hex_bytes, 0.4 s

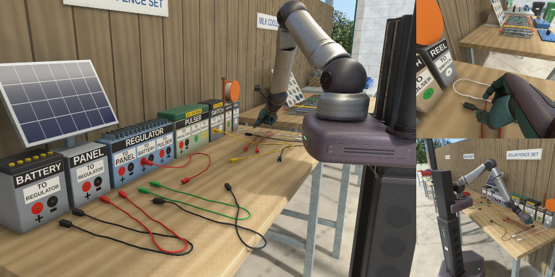R 235 362 1515, -50 82 28, 51 1 86, 15, tips 15 26 124, 15 68 126, 6 44 74, -10 40 66, -21 39 60. Base. Camera 425, 0 27 96, 100 0 0

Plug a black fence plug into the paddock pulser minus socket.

7F58087FB800800800DAE800800800800800800800800800800800800800800800800800800
